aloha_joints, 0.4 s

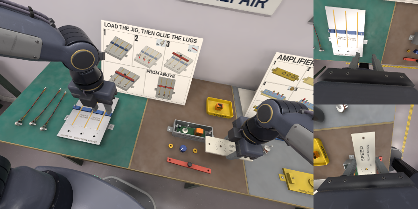R joints 42 28 39 104 -44 60 -84, 437 -319 102, 0 0 -100, -97 -23 0, 57. L joints -43 16 -22 118 -16 55 43, 351 122 163, 0 0 -100, 22 -98 0, 37. Torso joints 537. Base. Camera 178 -111 575, 54 16 -83, 40 -91 8
[-0.746, 0.280, -0.390, 2.064, -0.272, 0.961, 0.758, 0.33, 0.732, 0.492, 0.685, 1.807, -0.776, 1.051, -1.475, 0.52, 0.537, 0.000, 0.000, 0.000]

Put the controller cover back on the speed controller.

[-0.748, 0.276, -0.389, 2.062, -0.273, 0.966, 0.759, 0.33, 0.475, 0.621, 0.691, 1.738, -0.828, 1.125, -1.214, 0.43, 0.536, 0.000, 0.000, 0.000]
